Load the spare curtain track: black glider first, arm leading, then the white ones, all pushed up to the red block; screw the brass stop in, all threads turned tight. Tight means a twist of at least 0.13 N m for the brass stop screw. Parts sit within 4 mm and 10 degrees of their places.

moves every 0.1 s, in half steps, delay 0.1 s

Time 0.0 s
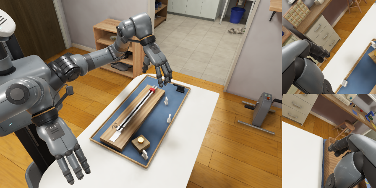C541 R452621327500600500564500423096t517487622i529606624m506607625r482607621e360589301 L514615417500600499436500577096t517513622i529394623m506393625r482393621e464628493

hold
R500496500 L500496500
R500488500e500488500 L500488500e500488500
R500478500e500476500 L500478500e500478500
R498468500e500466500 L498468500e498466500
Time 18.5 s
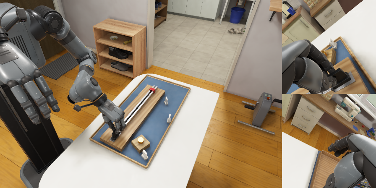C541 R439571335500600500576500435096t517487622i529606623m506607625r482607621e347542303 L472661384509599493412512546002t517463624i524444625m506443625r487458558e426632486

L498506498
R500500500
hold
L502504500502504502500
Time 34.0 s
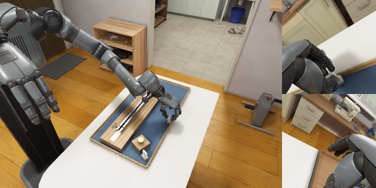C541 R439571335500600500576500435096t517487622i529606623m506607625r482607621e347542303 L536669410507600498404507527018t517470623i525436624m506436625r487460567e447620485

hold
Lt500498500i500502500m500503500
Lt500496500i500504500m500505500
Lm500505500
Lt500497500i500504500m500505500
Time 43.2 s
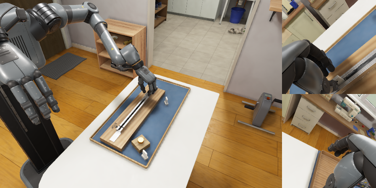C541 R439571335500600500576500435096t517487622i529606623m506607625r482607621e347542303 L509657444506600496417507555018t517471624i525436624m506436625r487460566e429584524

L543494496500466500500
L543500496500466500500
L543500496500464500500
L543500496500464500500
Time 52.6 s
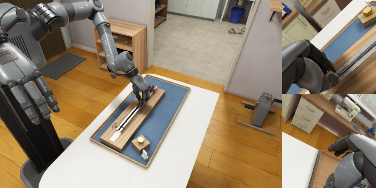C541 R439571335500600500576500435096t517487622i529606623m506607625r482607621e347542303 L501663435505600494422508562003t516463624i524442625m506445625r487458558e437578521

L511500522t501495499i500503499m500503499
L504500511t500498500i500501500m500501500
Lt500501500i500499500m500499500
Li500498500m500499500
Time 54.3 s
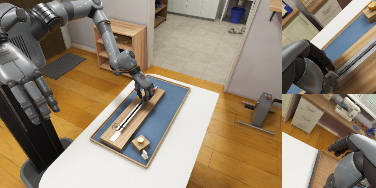C541 R439571335500600500576500435096t517487622i529606623m506607625r482607621e347542303 L504662439506600494422508562018t516471624i525436625m506436625r487460567e437574522

L499458467500486500500
L500464443500474500500
L500480431500468500500
L503494428500466500500
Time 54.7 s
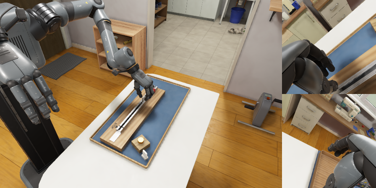C541 R439571335500600500576500435096t517487622i529606623m506607625r482607621e347542303 L504655429506600495413508548018t516471624i525436625m506436625r487460567e441578519

L503498426500464500500
L501500425500464500500
L499500425500464500500
L499500425500464500500
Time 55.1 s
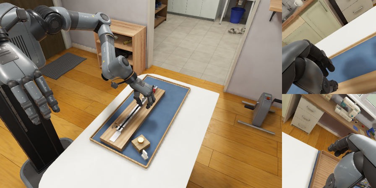C541 R439571335500600500576500435096t517487622i529606623m506607625r482607621e347542303 L504655414507600497404508526018t516471624i525436625m506436625r487460567e447593510

L499500425500466500500
L501500425500466500500
L501500425500464500500
L501500427500464500500
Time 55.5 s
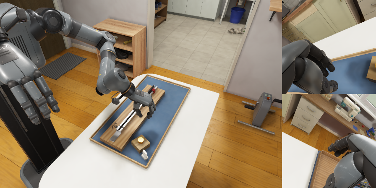C541 R439571335500600500576500435096t517487622i529606623m506607625r482607621e347542303 L505655396508600499400508497018t516471624i525436625m506436625r487460567e454613485

L501502427500464500500
L499502427502464500500
L499502425502466500500
L501500425500466500500
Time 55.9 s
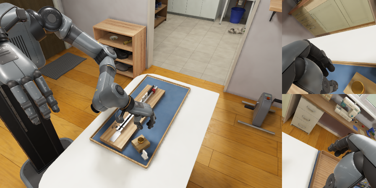C541 R439571335500600500576500435096t517487622i529606623m506607625r482607621e347542303 L505655382508600501404508474018t516471624i525436625m506436625r487460567e456618467

L501500425500466500500e500494391
L499504427500466500500
L500512435500470500500
L498522447500474500500
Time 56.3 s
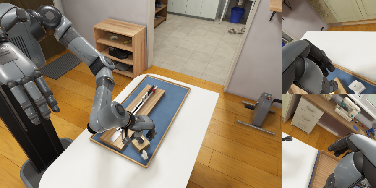C541 R439571335500600500576500435096t517487622i529606623m506607625r482607621e347542303 L505655366507600503414508450018t516471624i525436625m506436625r487460567e456618442

L499530467500484500500
L500532488500494500500
L500520498
hold
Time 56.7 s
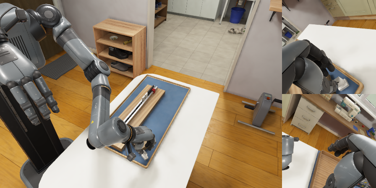C541 R439571335500600500576500435096t517487622i529606623m506607625r482607621e347542303 L505661360507600504419508442018t516471624i525436625m506436625r487460567e452616430

hold
L500500500
L500502500
L500510502500498500500
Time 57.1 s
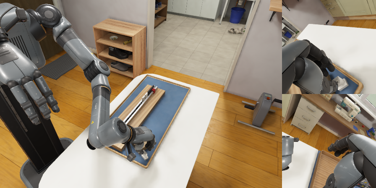C541 R439571335500600500576500435096t517487622i529606623m506607625r482607621e347542303 L506661360507600504419508442018t516471624i525436625m506436625r487460567e452616430

L499518504
L500522502500498500500
L500524500500498500500
L500522500
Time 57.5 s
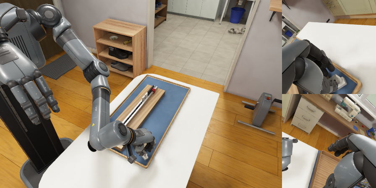C541 R439571335500600500576500435096t517487622i529606623m506607625r482607621e347542303 L506665361507600504420508440018t516471624i525436625m506436625r487460567e451617430

L500518500
L500510500
L500504500
hold
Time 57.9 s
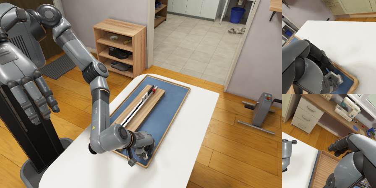C541 R439571335500600500576500435096t517487622i529606623m506607625r482607621e347542303 L506668360507600504420508440018t516471624i525436625m506436625r487460567e450618429

Lt501496500i500503500m500504500
Lt501494500i499505500m500506500
Lt500494500i499505500m500506500
Lt500494500i499506500m500506500
Lt500495500i499506500m500506500
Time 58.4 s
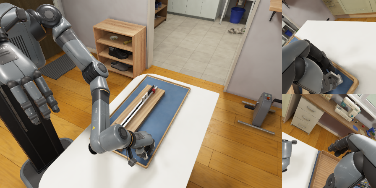C541 R439571335500600500576500435096t517487622i529606623m506607625r482607621e347542303 L506668360507600504420508440007t517465624i525440625m506442625r487460567e450618429

Lt500495500i499506500m500506500
Lt500496499i500502499m500502499
Lt501492497i500503498m500503497r500500498
Lt501491496r500500497
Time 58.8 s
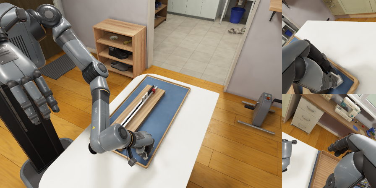C541 R439571335500600500576500435096t517487622i529606623m506607625r482607621e347542303 L506668360507600504420508440003t517464625i524444626m506445626r487460567e450618429

Lt501492497
Lr500500497
Lr500500497
hold
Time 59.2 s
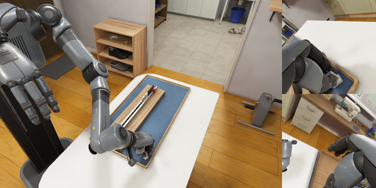C541 R439571335500600500576500435096t517487622i529606623m506607625r482607621e347542303 L506668360507600504420508440003t517463623i524443625m506445625r487460563e450618429

L500496500r500500497
L500480500
L500458502
L497436504500504500500r500499498e518490515
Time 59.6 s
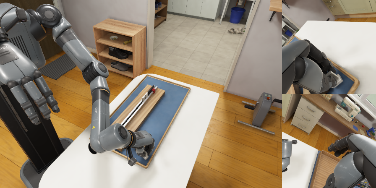C541 R439571335500600500576500435096t517487622i529606623m506607625r482607621e347542303 L506666360507600504420508440003t517463623i524443625m506445625r487459560e451617429

L493424505500508500500e521490521
L484438512500520500500e519500537
L473464520500530500500e512510556
L466486523500536500500e508514566
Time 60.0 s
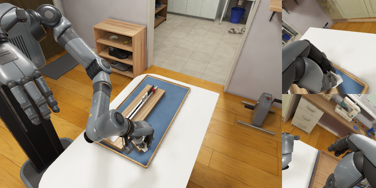C541 R439571335500600500576500435096t517487622i529606623m506607625r482607621e347542303 L503652362508600503414508449003t517463623i524443625m506445625r487459558e455617438

L466494523500536500500
L468498524500536500500
L468498524500536500500
L466500523500536500500
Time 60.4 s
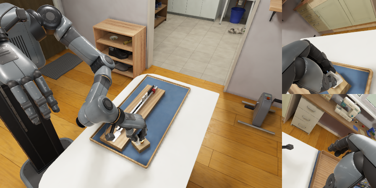C541 R439571335500600500576500435096t517487622i529606623m506607625r482607621e347542303 L495651367508600501404508474003t517463623i524443625m506445625r487459558e456619452

L466500523500536500500
L468500524500536500500
L468498524500536500500e503488563
L466498521500536500500e503484563
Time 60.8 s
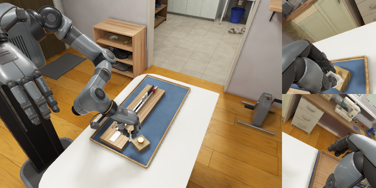C541 R439571335500600500576500435096t517487622i529606623m506607625r482607621e347542303 L489651372509600499400509498003t517463623i524443625m506445625r487459558e456619462

L466500521500536500500e501484561
L466500521500536500500e499482561
L468498524500536500500e499478561
L468498524500536502500e497474560
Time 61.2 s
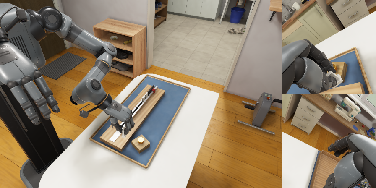C541 R439571335500600500576500435096t517487622i529606623m506607625r482607621e347542303 L481651377508600497405509528003t517463623i524443625m506445625r487459558e456614478

L466500523500536502500e497472558
L466506521498536500500e496470556
L469514520498534500500e494470552
L480530515500524500500
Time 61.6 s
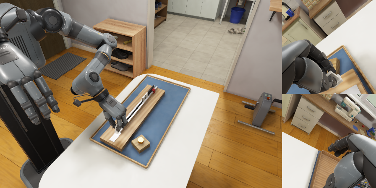C541 R439571335500600500576500435096t517487622i529606623m506607625r482607621e347543303 L474652381507600495414509550003t517463623i524443625m506445625r487459558e455610488

L489542508500512500500
L497540504
L502528502
L504518503
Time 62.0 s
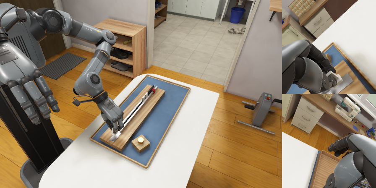C541 R439571335500600500576500435096t517487622i529606623m506607625r482607621e347542303 L471660384507600494420509560003t517463623i524443625m506445625r487459558e452609493

L503512505
hold
L500502502
L500500500
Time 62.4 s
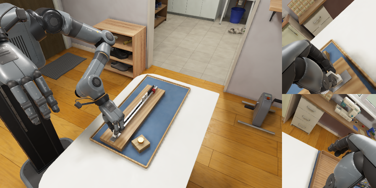C541 R439571335500600500576500435096t517487622i529606623m506607625r482607621e347542303 L472662384506600494420509560003t517463623i524443625m506445625r487459558e452609493

hold
hold
L502502502
L503504507
L505502509
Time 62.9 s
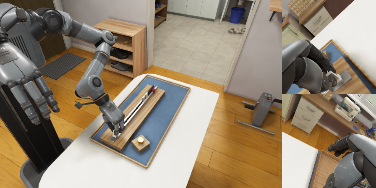C541 R439571335500600500576500435096t517487622i529606623m506607625r482607621e347542303 L472663385506600494420509560003t517463623i524443625m506445625r487459558e452609494

L505500509
L505500509
L505500509
hold
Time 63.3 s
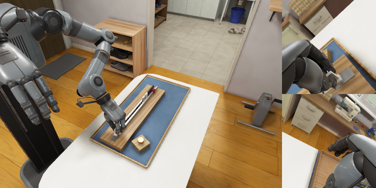C541 R439571335500600500576500435096t517487622i529606623m506607625r482607621e347542303 L473663387506600494420509560003t517463623i524443625m506445625r487459558e451608495

hold
hold
L510500516
L521500535
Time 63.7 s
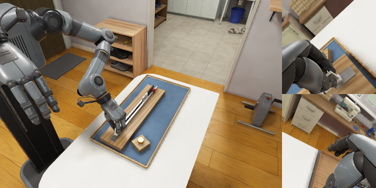C541 R439571335500600500576500435096t517487622i529606623m506607625r482607621e347542303 L474663388506600494420509560003t517463623i524443625m506445625r487459558e451607497

L534500558e499444546
L542500573
L547498580
L547498580
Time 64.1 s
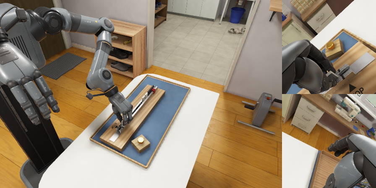C541 R439571335500600500576500435096t517487622i529606623m506607625r482607621e347543303 L482663403506600494420509559003t517463623i524443625m506445625r487459558e450593508

L545500577
L547500580502500500500t500493498i500504498m500503499r500499500e492414529
L547500580e493412521
L545500576
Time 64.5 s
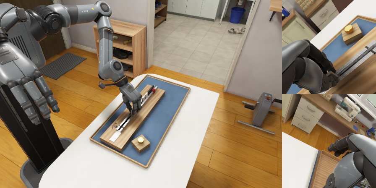C541 R439571335500600500576500435096t517487622i529606623m506607625r482607621e347543303 L491663418506600494420508559003t517463623i524443624m506445625r487458558e448579513

L541500567
L531498551
L519498535
L511500520t500495499i500503500m500503499
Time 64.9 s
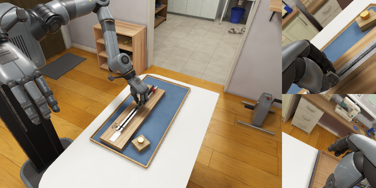C541 R439571335500600500576500435096t517487622i529606623m506607625r482607621e347542303 L499663432505600495420507559003t516463623i524443624m506444625r487458558e446566516

L507500509t500498500i500501500m500501500
Lt500501500i500499500m500499500
L500500502t500501500
Lt500502500i500498500m500498500
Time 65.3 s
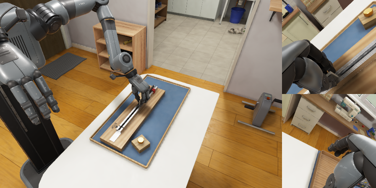C541 R439571335500600500576500435096t517487622i529606623m506607625r482607621e347542303 L500663433505600495420508559005t516464624i524442625m506443625r487458558e446565516

Lt500502500i500497500m500497500
Lt500505500i501494500m500493500r500501501
Li500496500m500494499r500501505
Lr500502506
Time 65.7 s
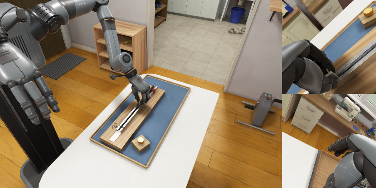C541 R439571335500600500576500435096t517487622i529606623m506607625r482607621e347542303 L500663433505600495420507559015t516469624i525437624m506437625r487459559e446565516

Lr500501506
Lt501501500r500501504
hold
Lr500500502
hold
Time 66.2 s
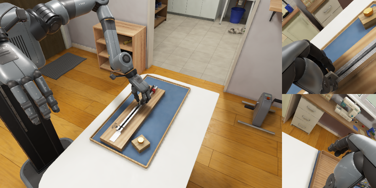C541 R439571335500600500576500435096t517487622i529606623m506607625r482607621e347542303 L500663433505600495420507559017t517470624i525437624m506436624r487460567e446565516

hold
L500478498t500505500i501495500m500495500
L500460488t500510500i501490500m500491500
L499462464500502500500
L500474443502502502500e518516489
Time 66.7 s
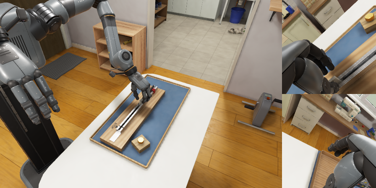C541 R439571335500600500576500435096t517487622i529606623m506607625r482607621e347542303 L500657430505600495420508559033t517478624i526429625m506429624r487460567e448559514

L501480425502502502500e517562494
Re500500500 L499492409504504503500e525596483
L499498397504504503500e534610463
L498498391503504505500
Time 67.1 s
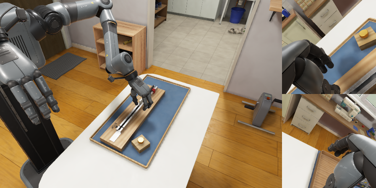C541 R439571335500600500576500435096t517487622i529606623m506607625r482607621e347542303 L500655411503600497421505561036t517480624i526427625m506427624r487460567e453577509

L498498389504506503500
L498498389502506502500
L500500393502504502500
L500504403502502502500
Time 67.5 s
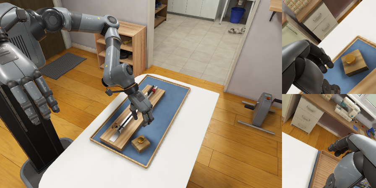C541 R439571335500600500576500435096t517487622i529606623m506607625r482607621e347542303 L500655390501600499423502564037t517480624i526427625m506427624r487460567e459591497

L499512423502502502500
L499524455
L501526482
L501516496
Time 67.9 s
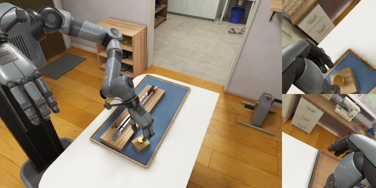C541 R439571335500600500576500435096t517487622i529606623m506607625r482607621e347542303 L500659376500600500424499565037t517480624i526427625m506427624r487460567e463602481

hold
hold
hold
L500514502500502500500
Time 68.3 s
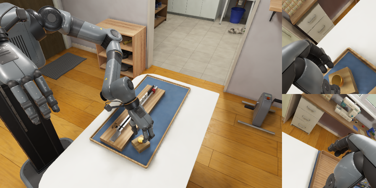C541 R439571335500600500576500435096t517487622i529606623m506607625r482607621e347542303 L500660376500600500424500565037t517480624i526427625m506427624r487460567e463602481

L500528502
L500534502500502500500
L500530502
L500516502
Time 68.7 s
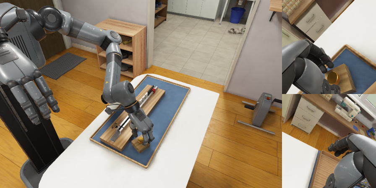C541 R439571335500600500576500435096t517487622i529606623m506607625r482607621e347542303 L500666376500600500425500566037t517480624i526427625m506427624r487460567e462605481

L500504500
hold
Lt500496500i500502500m500503500
Lt500493500i500504500m500505500
Li500504500
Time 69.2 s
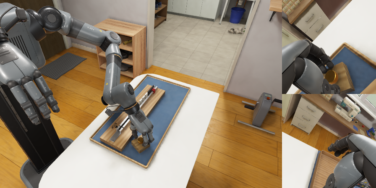C541 R439571335500600500576500435096t517487622i529606623m506607625r482607621e347542303 L500667376500600500425500566031t517477624i526428625m506429625r487460567e462605481

L500500500t500494500i500504500m500505500
Lt500495500i500504500m500505500
Lt500495500i500504500m500505500
Lt500500499i500505500m500500499
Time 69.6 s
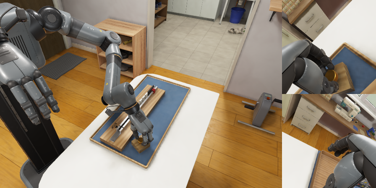C541 R439571335500600500576500435096t517487622i529606623m506607625r482607621e347542303 L500667376500600500425500566022t517472624i525432625m506434625r487460567e462605481

Lt500496499i500501500m500502499
Lt501491497i500502499m500503498r500500498
Lr500500497
Li500503499
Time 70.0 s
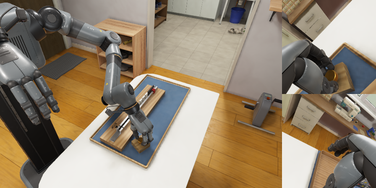C541 R439571335500600500576500435096t517487622i529606623m506607625r482607621e347542303 L500667376500600500425500566021t517471623i525432625m506434624r487460565e462605481

Lm500504499r500500497
Lt500493499r500500497
Li500504499r500500497
hold
